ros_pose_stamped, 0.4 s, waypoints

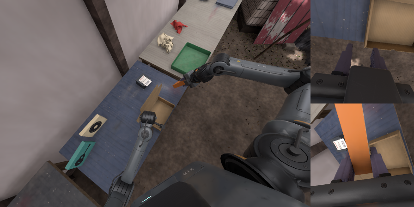R 461 -386 367, 41 8 -91, -89 -17 -42, 34. L 330 -51 249, 0 0 -100, 45 -89 0, 40. Base. Camera 208 -26 1000, 31 -16 -94, -47 -88 0
right_pose: {position: {x: 0.4608, y: -0.3865, z: 0.3671}, orientation: {x: -0.751, y: 0.624, z: -0.137, w: 0.166}}
right_gripper: {position: 0.0342}
left_pose: {position: {x: 0.3298, y: -0.0511, z: 0.2489}, orientation: {x: -0.973, y: -0.230, z: 0.001, w: 0.000}}
left_gripper: {position: 0.0402}
base: {forward: 0.0000, left: 0.0000, turn_left: 0.000}

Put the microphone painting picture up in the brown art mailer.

right_pose: {position: {x: 0.4604, y: -0.3865, z: 0.3678}, orientation: {x: -0.751, y: 0.624, z: -0.141, w: 0.165}}
right_gripper: {position: 0.0002}
left_pose: {position: {x: 0.3294, y: -0.0506, z: 0.2489}, orientation: {x: -0.973, y: -0.230, z: 0.001, w: 0.001}}
base: {forward: 0.0140, left: -0.0344, turn_left: 0.049}
